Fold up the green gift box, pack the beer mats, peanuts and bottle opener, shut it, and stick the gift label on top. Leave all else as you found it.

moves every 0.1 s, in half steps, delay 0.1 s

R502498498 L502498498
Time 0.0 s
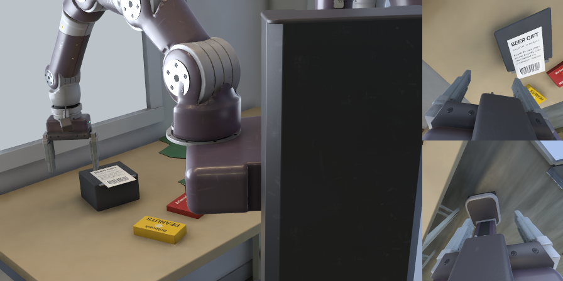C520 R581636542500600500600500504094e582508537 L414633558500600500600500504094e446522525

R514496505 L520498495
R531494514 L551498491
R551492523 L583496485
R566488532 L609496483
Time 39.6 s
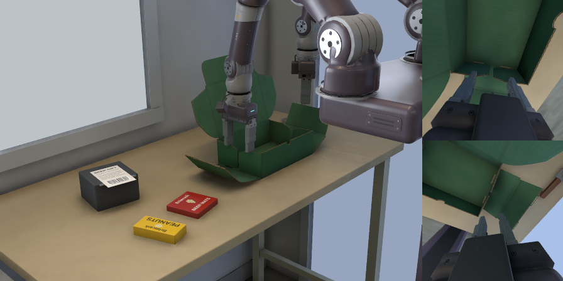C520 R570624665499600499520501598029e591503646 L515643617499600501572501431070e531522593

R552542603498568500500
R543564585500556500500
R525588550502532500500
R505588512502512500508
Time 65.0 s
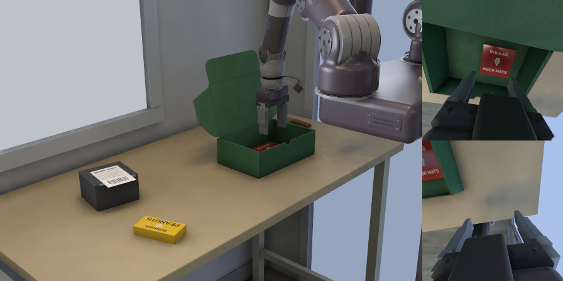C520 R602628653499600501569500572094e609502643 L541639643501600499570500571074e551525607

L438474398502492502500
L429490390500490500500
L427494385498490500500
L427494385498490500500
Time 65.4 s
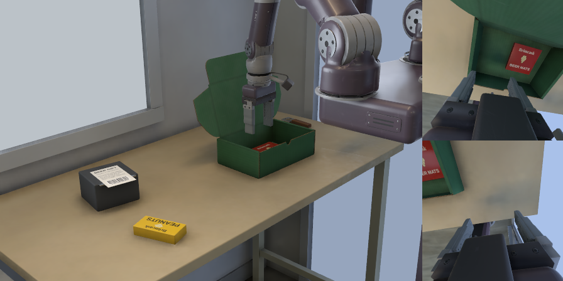C520 R602628653499600501569500572094e609502643 L528633622500600501566499575074e542512597

L429494388498490500500
L427494385498490502500
L427494385498492502500
L429496388498490500500
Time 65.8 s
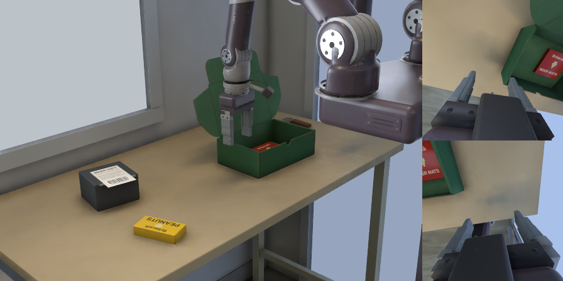C520 R602628653499600501569500572094e609502643 L512632598500600501560499580074e528508584

L427496387498490500500
L427494385498490502500
L429494388498490502500
L429494388498490502500
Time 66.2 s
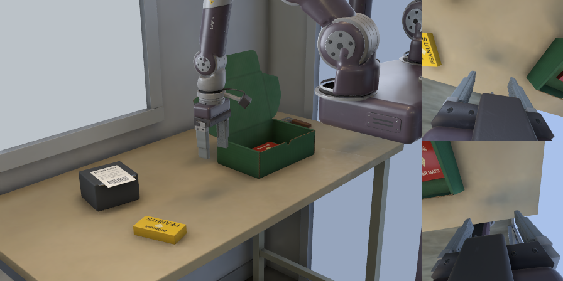C520 R602628653499600501569500572094e609502643 L496631575501600501554499584074e515506567

L427494387498490502500
L425494387498490502500
L429496388498490502500
L429498388498490502500
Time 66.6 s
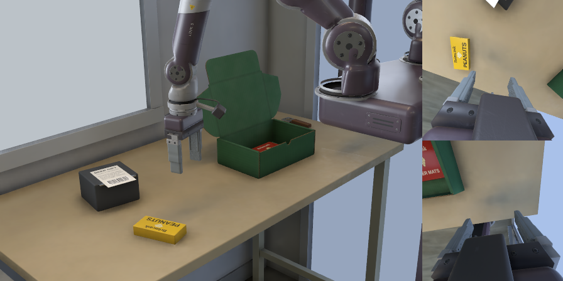C520 R602628653499600501569500572094e609502643 L480630551501600501548499588074e507508548

L432508394498492502500
L452540425498494502500
L473570456
L489572481
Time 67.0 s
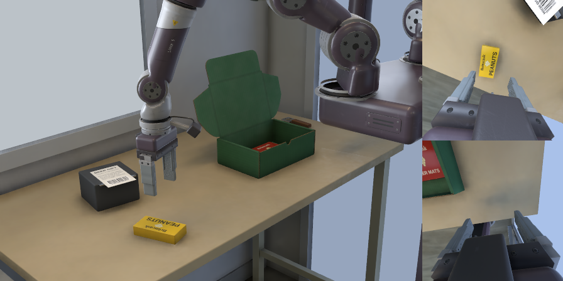C520 R602628653499600501569500572094e609502643 L467636533501600501543499590074e501515534

L498558494
L502532500
L504510500
hold
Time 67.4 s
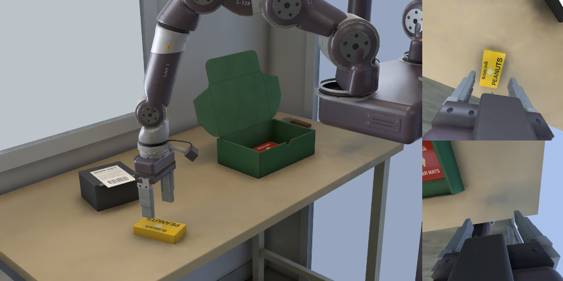C520 R602628653499600501569500572094e609502643 L466647531500600500543500590074e496525532

L502498500500498500500
hold
L502498500500500500500
L502500498
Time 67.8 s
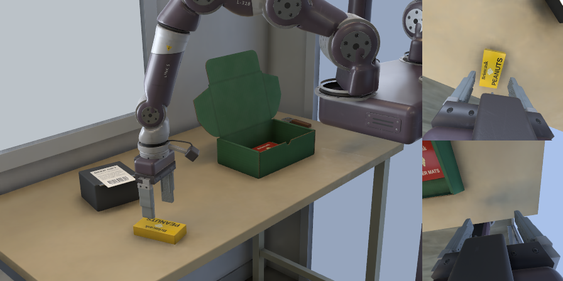C520 R602628653499600501569500572094e609502643 L466647531500600500542500591074e496526532

L500514496
L500530494
L500544494
L500550496
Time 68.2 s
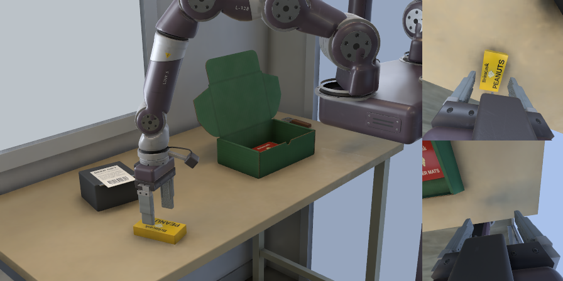C520 R602628653499600501569500572094e609502643 L466652530500600500543500590074e495529532

L502544500
L502532500
L504516500
L502502500
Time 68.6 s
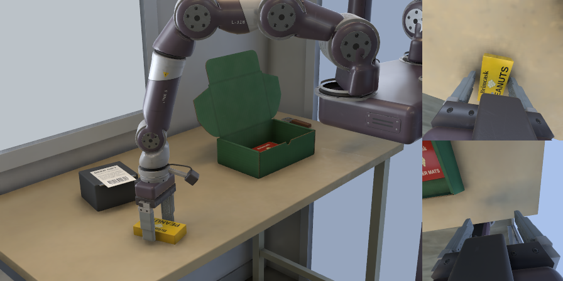C520 R602628653499600501569500572094e609502643 L466661530500600500543500590074e493538531

hold
L502498500500500500497
hold
L502498500500500500497
L502496500500500502497
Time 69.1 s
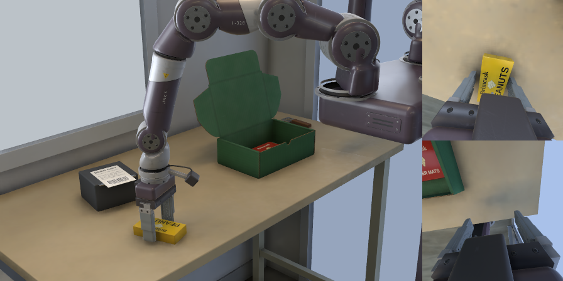C520 R602628653499600501569500572094e609502643 L466661530500600500543500590071e493538531

L502496500500500502497
L502498500500500500497
L502498500500500500497
L502498500500500500497
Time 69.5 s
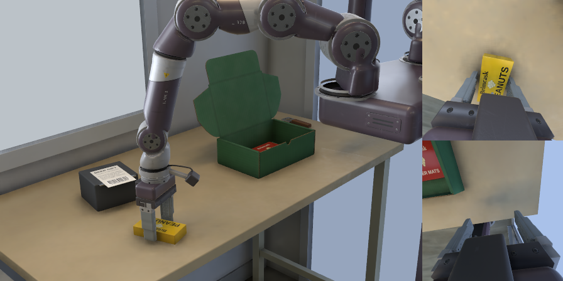C520 R602628653499600501569500572094e609502643 L466661530500600500543500590065e493538531

L502498500500500500497
L502498500500500500497
L502498500500500500497
L502498500500500500497
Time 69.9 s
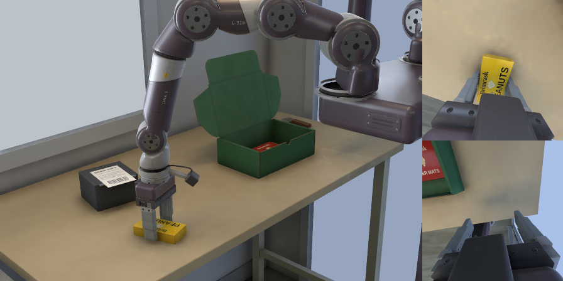C520 R602628653499600501569500572094e609502643 L466661530500600500543500590059e493538532

L502496500500500500497
L502496498500500500497
hold
L502498500500500500497
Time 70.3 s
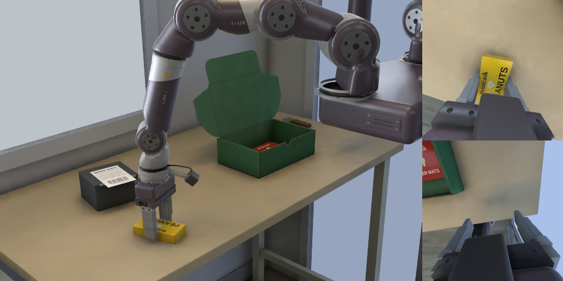C520 R602628653499600501569500572094e609502643 L466661530500600500543500590055e493538531

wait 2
L504496500
L504484500500500500497
L502466500
L502448500
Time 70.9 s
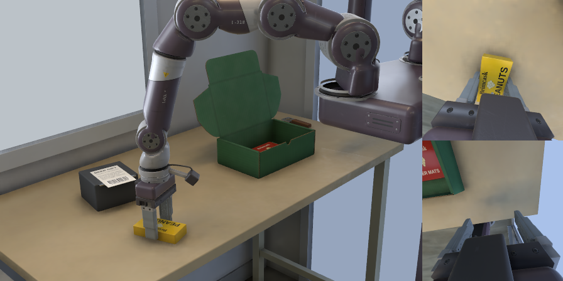C520 R602628653499600501569500572094e609502643 L466660530500600500543500590054e493537531

L504440500
L502458500
L502484500
hold
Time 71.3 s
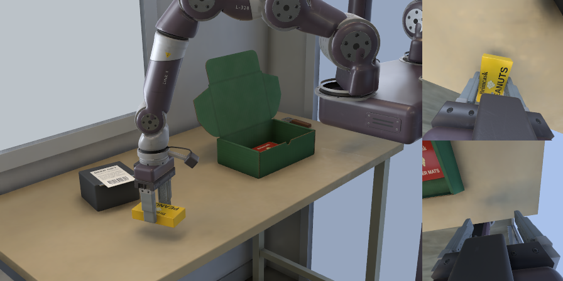C520 R602628653499600501569500572094e609502643 L466650530500600500543500590054e495528532

hold
hold
hold
L504496500
L504496502
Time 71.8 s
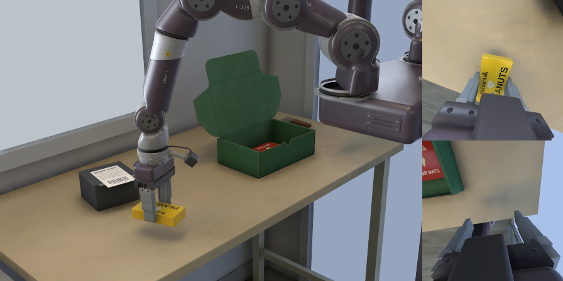C520 R602628653499600501569500572094e609502643 L466650530500600500543500590054e495528532

hold
hold
hold
L502470498
L504442502
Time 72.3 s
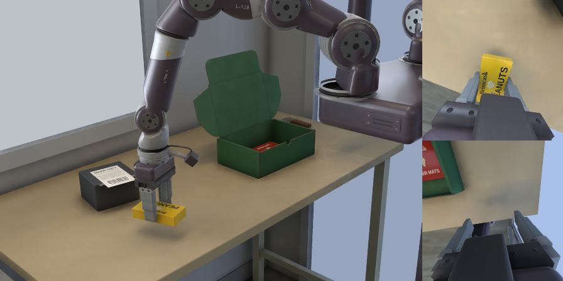C520 R602628653499600501569500572094e609502643 L466650531501600500543500590054e495528532

L513422517500502502500
L526420538500504500500
L544444571500506500500
L558478598500510500500
